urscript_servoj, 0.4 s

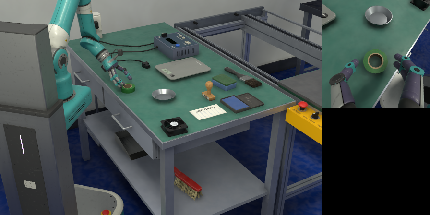R joints 9 32 139 -96 55 -125, 288 -204 43, -12 -72 -69, -99 6 11, 74, tips 0 -45 122, 10 44 123, -10 44 123. Torso joints 487. Camera -1350 -864 918, 83 25 -50, 28 -96 -1
servoj([0.1606, 0.5599, 2.4303, -1.6811, 0.9631, -2.1806])
rq_move(76)
set_thumb([0.000, -0.045, 0.122])
set_index([0.010, 0.044, 0.123])
set_middle([-0.010, 0.044, 0.123])
set_torso([0.487])

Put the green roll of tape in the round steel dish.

servoj([0.1985, 0.6428, 2.4188, -1.7829, 0.9494, -2.0786])
rq_move(108)
set_thumb([0.000, -0.040, 0.122])
set_index([0.010, 0.036, 0.123])
set_middle([-0.010, 0.036, 0.123])
